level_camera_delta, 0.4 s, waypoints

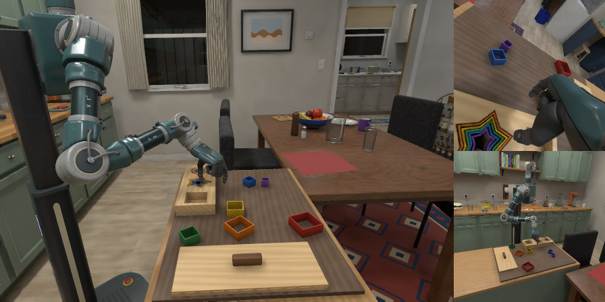R -57 404 834, 0 100 1, 98 0 -18, 46, tips 15 5 125, 15 88 126, 6 44 71, -10 41 62, -21 39 57. Base. Camera 492, -1 34 94, 100 2 0

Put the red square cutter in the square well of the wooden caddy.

R622500417499472499508t500495500i500506500m500500503r500500503l500500502 B500500500
